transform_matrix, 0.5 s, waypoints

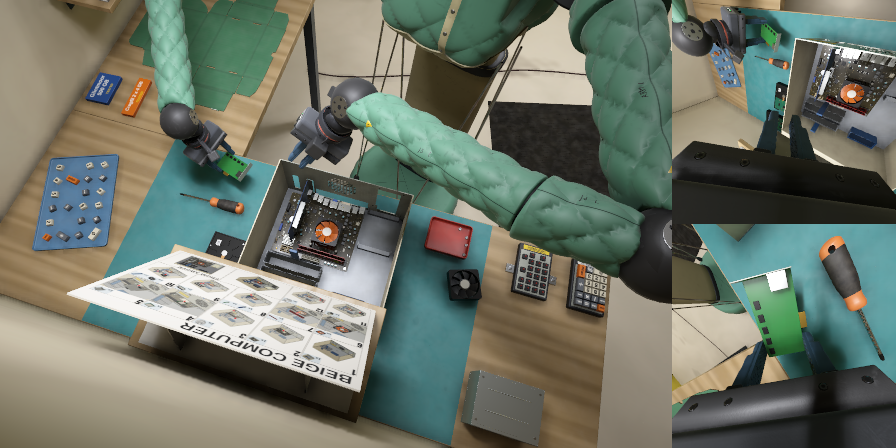R 616 -334 81, -20 18 -96, 98 2 -19, 51. L 591 -47 349, 37 -41 -83, -19 84 -50, 17. Base. Camera 901 297 1138, -28 -22 -93, -60 80 -1
right matrix: 0.012 0.981 -0.195 0.616 0.983 0.023 0.181 -0.334 0.182 -0.194 -0.964 0.081; gripper: 0.051
left matrix: -0.909 -0.188 0.372 0.591 -0.344 0.843 -0.414 -0.047 -0.235 -0.504 -0.831 0.349; gripper: 0.017
base: 0.000 0.000 0.000

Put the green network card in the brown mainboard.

right matrix: 0.309 0.807 -0.504 0.655 0.852 0.000 0.523 -0.244 0.422 -0.591 -0.688 0.173; gripper: 0.041
left matrix: -0.705 -0.456 0.543 0.624 -0.609 0.782 -0.133 -0.118 -0.364 -0.425 -0.829 0.323
